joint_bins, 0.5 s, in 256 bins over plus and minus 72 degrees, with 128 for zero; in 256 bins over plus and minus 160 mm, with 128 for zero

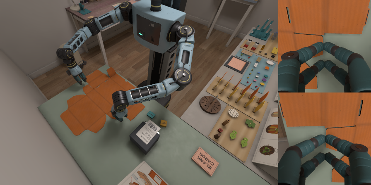R joints 69 34 -70 66 -98 85 119, 581 -195 44, 0 21 -98, -1 98 21, 0, tips 18 -5 131, 19 8 130, -19 7 130, -19 -6 130. L joints 71 35 -72 68 -97 83 120, 579 195 46, 0 -21 -98, -1 98 -21, 0, tips 18 5 131, 19 -8 130, -19 -6 131, -19 7 130. Torso joints 655. Base. Camera 752 515 752, -43 -40 -81, -68 73 0

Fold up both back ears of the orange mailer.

125 126 127 125 127 124 126 0 128 128 128 128 128 128 128 128 128 128 128 128 125 126 127 125 127 124 127 0 128 128 128 128 128 128 128 128 128 128 128 128 128 128 128 128
